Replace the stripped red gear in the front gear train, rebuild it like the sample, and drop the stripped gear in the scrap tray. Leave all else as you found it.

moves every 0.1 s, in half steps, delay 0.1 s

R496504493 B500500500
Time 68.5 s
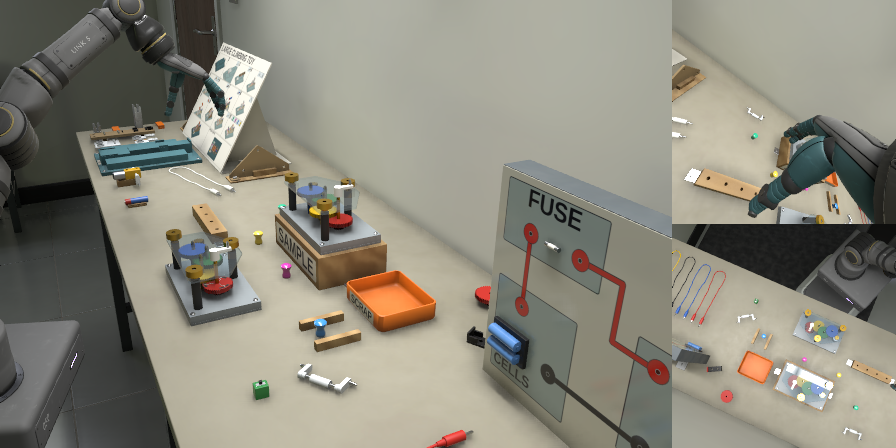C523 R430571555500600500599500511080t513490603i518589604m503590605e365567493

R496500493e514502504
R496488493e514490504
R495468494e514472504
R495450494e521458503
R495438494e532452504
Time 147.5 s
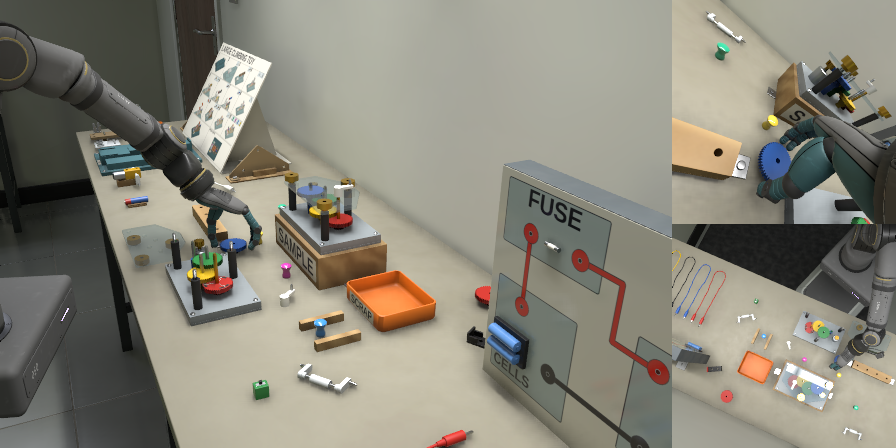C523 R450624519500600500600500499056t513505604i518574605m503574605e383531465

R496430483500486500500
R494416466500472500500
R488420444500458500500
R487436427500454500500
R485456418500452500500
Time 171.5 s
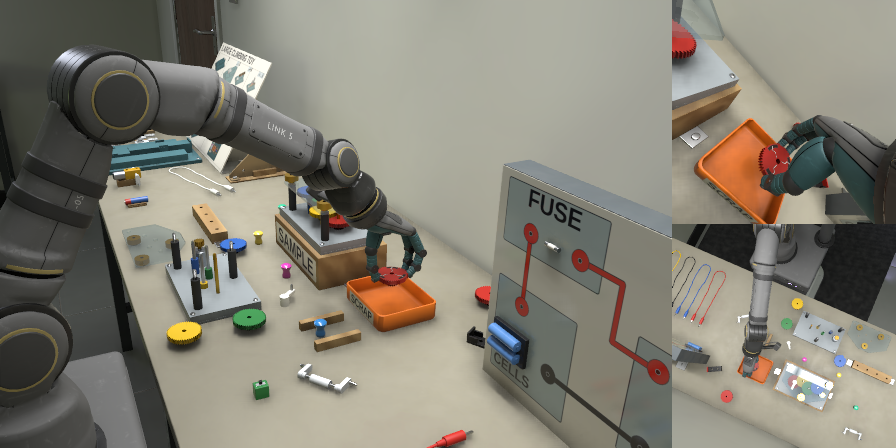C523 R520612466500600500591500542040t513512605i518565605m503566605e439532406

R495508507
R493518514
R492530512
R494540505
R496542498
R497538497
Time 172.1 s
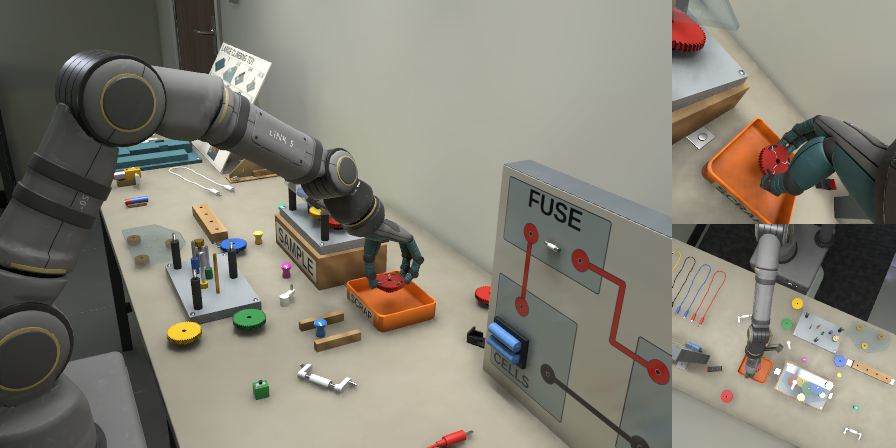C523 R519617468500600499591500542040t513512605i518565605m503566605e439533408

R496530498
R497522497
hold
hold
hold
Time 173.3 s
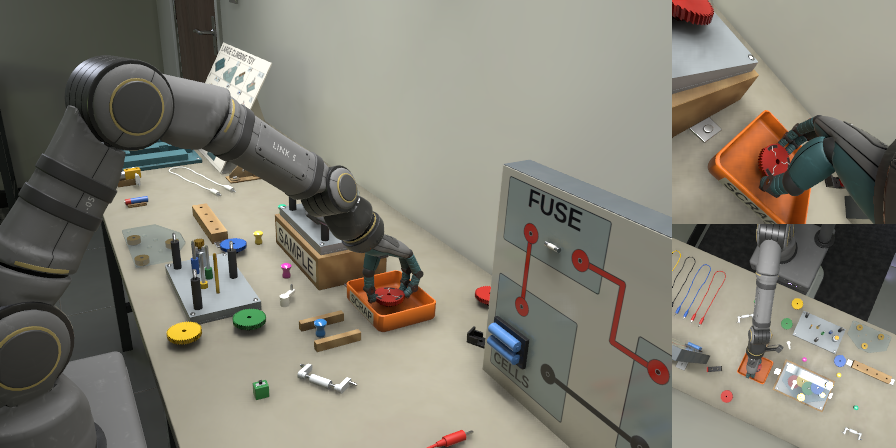C523 R519622468500600500591500542044t513510605i518567606m503567606e441535411

Rt500496500i500505500m500505500
Ri500504500
hold
hold
R499492498
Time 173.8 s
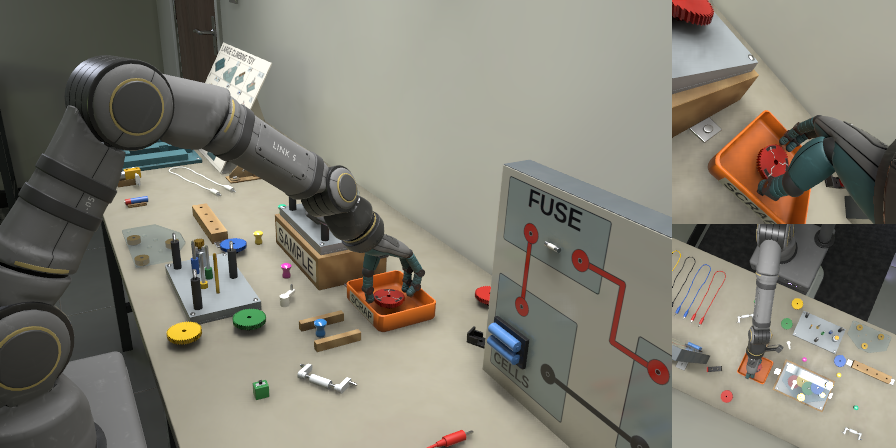C523 R519622468500600500591500542053t513507605i518572606m503572605e441535411

R499474498
R504456499t500498500i500502500m500502500
R514442498
R540442500502500499500
R571454505
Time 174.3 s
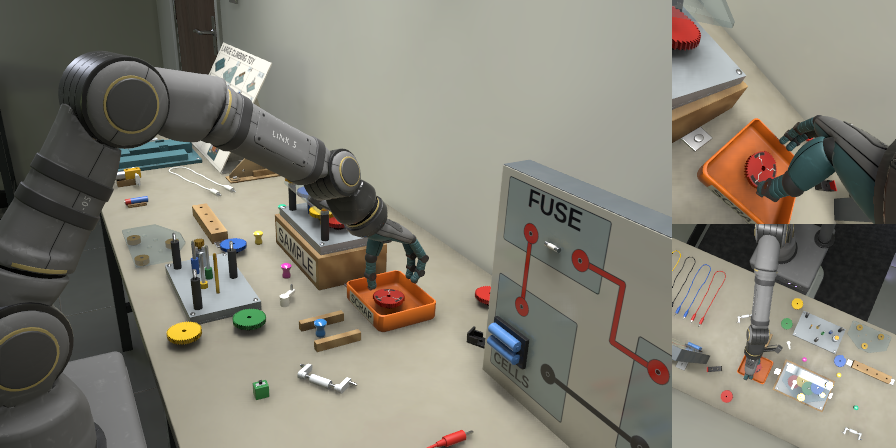C523 R521615468500600500591500542056t513505605i518574606m503574605e440534409

R599472507503500497500
R614488507
R619502506502500496500
R619512506502500496500
R605520505
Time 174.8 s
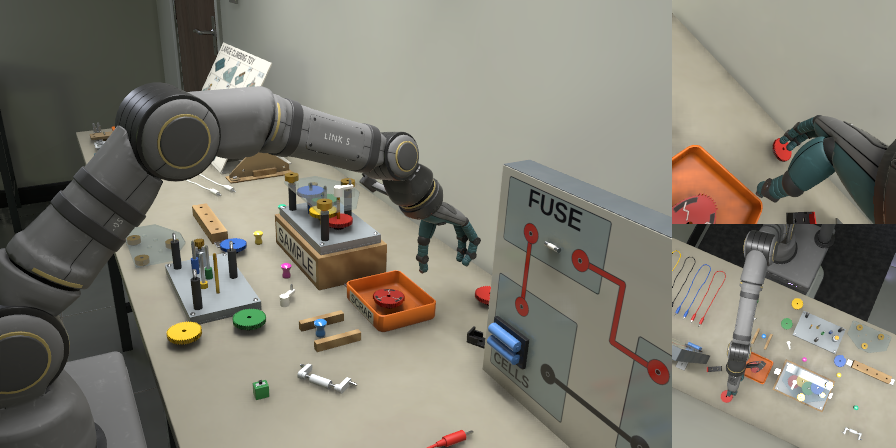C523 R542610470501600500591499542056t513505605i518574606m503574605e452542410

R586524502
R560526499
R534524497
R513518494
hold
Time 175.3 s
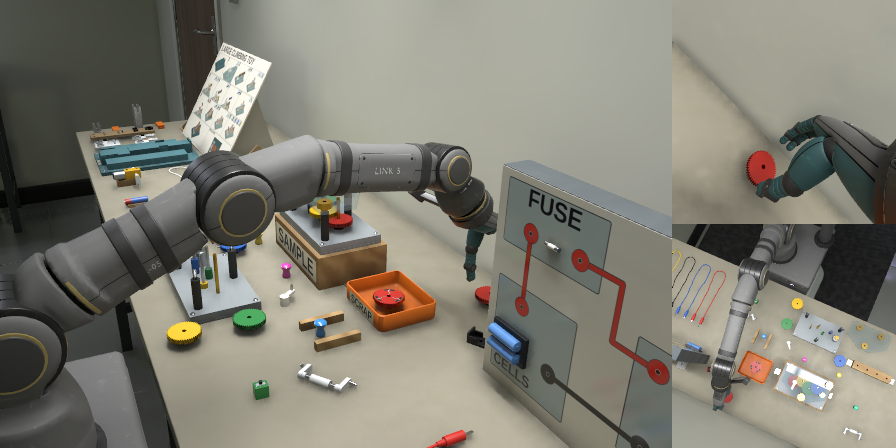C523 R559615471502600501591498542056t513505605i518574606m503574605e466562414

R492506494
hold
hold
hold
R489514494502500499500
R491526492
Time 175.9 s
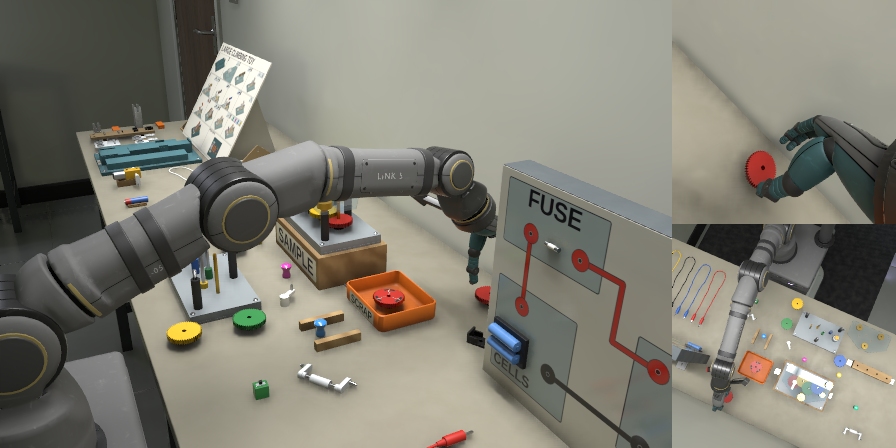C523 R559616471503600501591497542056t513505605i518574606m503574605e466564414

R492534494
R492534494
R490530495
R489526494t500501500i500498500m500498500
R490522495i500499500m500499500
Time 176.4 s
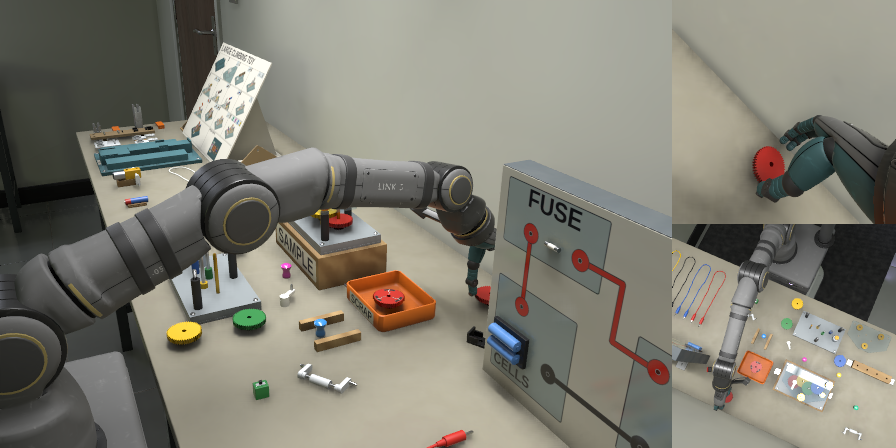C523 R560621471503600501591497542056t513505605i518574606m503574605e467565414

R492516494t500505500i500497500m501498500
R492510494t500499500i500501500m501500500
Rt500503500i500498500m500498500
Rt500499500i500500499m500499500
Rt500503500i500498500
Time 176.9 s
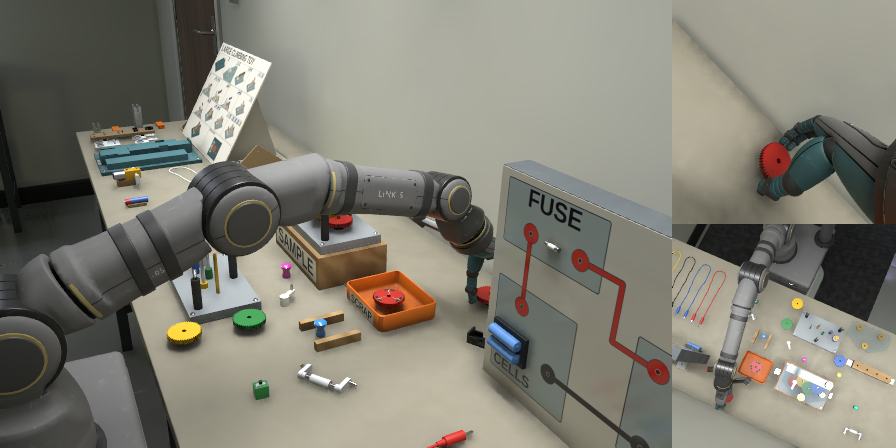C523 R559625471503600501591497542053t513506605i518572606m504573605e467566414

Rt500500499m500498500
Rt500503499i500495500m500495499
Rt500503500m500495500
Rt500505500i500495500m500495500
Rt500505500i500495500m500495500
Rt500499500i499500500m500495500
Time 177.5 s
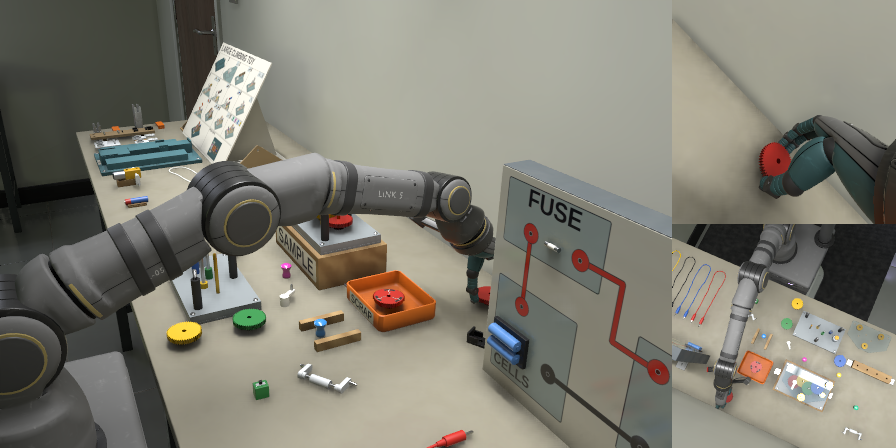C523 R559625471503600501591497542042t513511604i518566605m504566605e467565414

Rt500502500i500499500m500499500
Rt500507500i500497500
Rt500513499i500493499m500499499
R490498495m500497499
R490478495t500512499i500492499m500495499
R488452492t501511498
